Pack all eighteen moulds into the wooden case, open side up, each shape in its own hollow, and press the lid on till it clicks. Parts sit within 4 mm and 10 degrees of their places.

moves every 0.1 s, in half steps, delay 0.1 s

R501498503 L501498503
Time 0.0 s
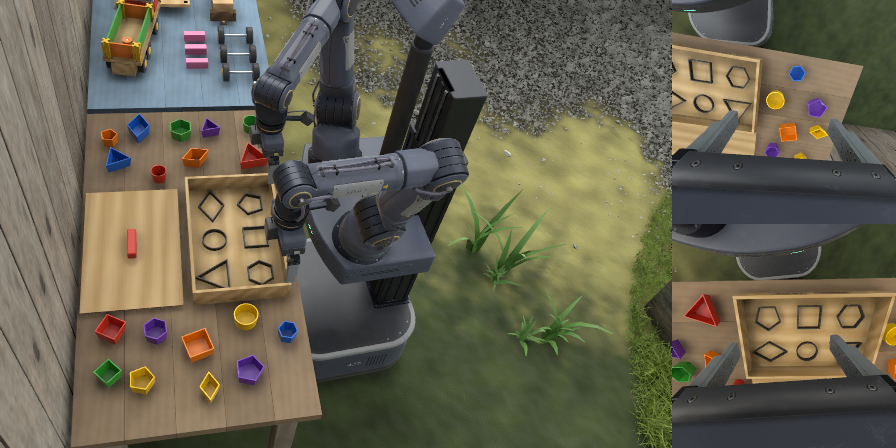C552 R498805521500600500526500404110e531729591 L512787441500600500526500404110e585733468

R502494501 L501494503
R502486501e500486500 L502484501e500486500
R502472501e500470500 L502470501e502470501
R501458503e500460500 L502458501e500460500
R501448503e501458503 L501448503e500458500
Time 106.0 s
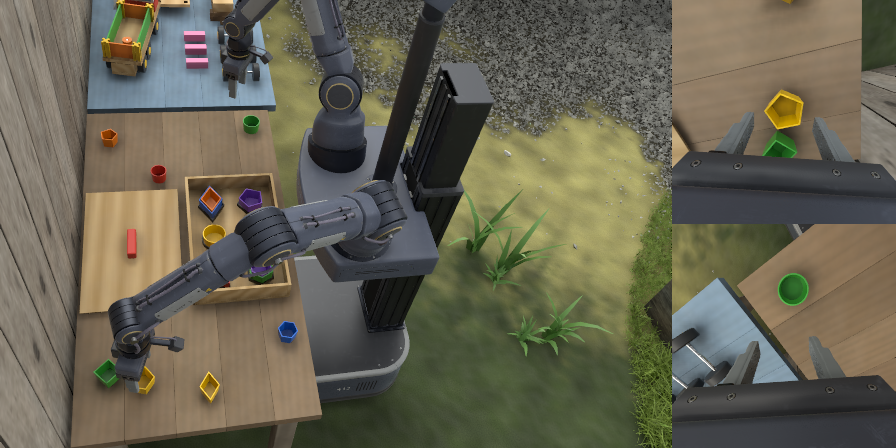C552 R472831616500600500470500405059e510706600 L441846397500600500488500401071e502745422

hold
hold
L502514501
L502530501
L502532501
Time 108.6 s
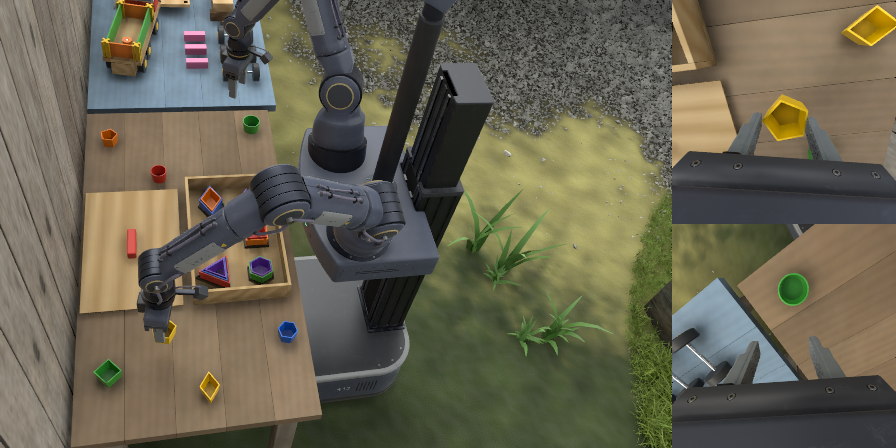C552 R472831617500600500470500405059e510706600 L451839424499600500501500400053e507727433

L538484600500486500500
L538486602501488498500
L537488600501488498500
L539490603500486500500
L538490600500486500500
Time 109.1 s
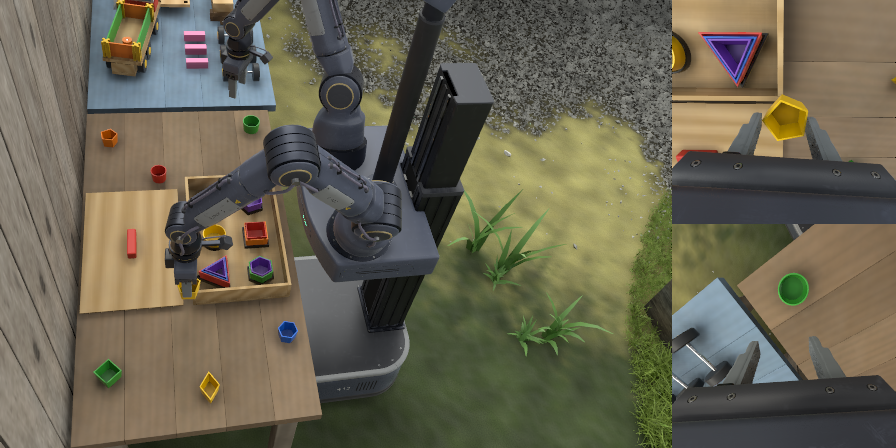C552 R472831617500600500470500405059e510706600 L460835452500600499513500401053e510716447

L538492602502488501500
L538494600503488499500
L538496600501486498500
L538496602500486500500
L538498600500486500500
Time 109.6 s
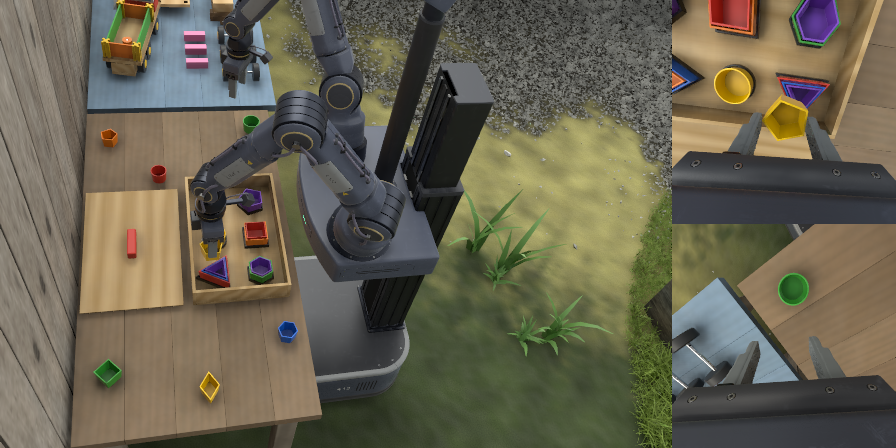C552 R472831617500600500470500405059e510706600 L470833479500600499526499403053e513710463

L538500600500486500500
L538502600502486501500
L538504600502486501500
L538506600501488498500
L538508602500488500500
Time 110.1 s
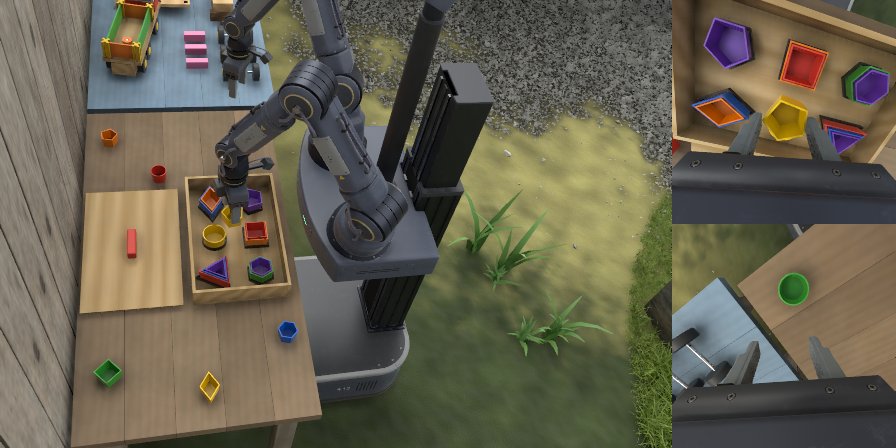C552 R472831617500600500470500405059e510706600 L480834506500600499538499408053e516709483

L537512598502488501500
L535518590502488501500
L527524573502490501500
L519528549502494501500
L512522526501496498500
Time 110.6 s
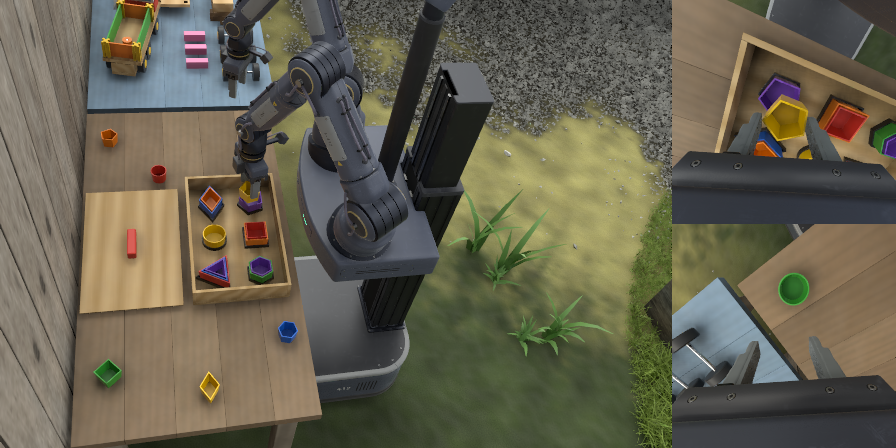C552 R472831617500600500470500405059e510706600 L489840531499600499548500412053e519714505

hold
L502500501502500501500
hold
hold
L501518498
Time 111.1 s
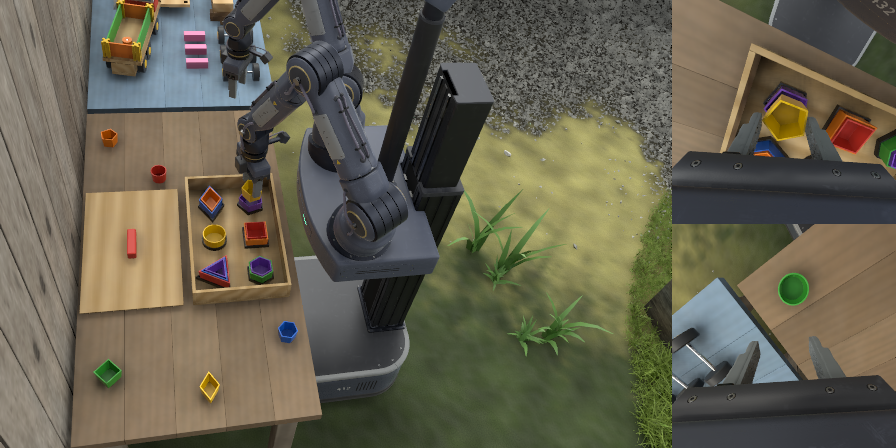C552 R472831617500600500470500405059e510706600 L490842532500600500549500413053e519715506

L500536496
L500538496
L501528498
L503518499
L503510499500500500508
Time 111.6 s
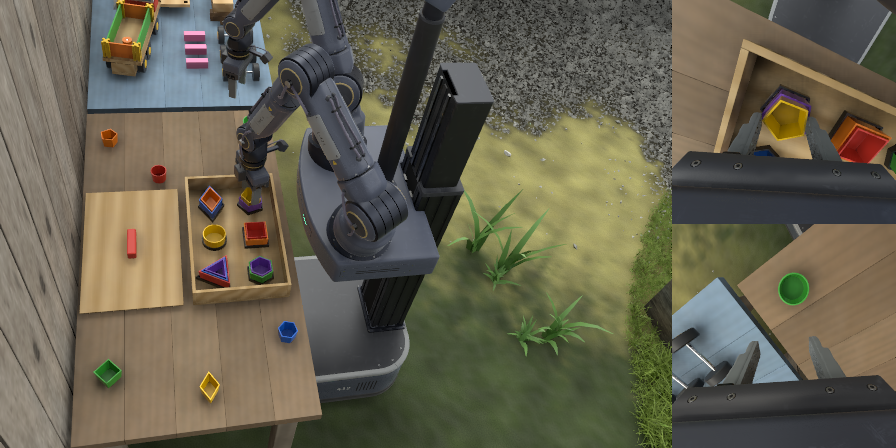C552 R472831617500600500470500405059e510706600 L489850532500600500549500413053e515720509

hold
hold
hold
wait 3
L502500496
hold
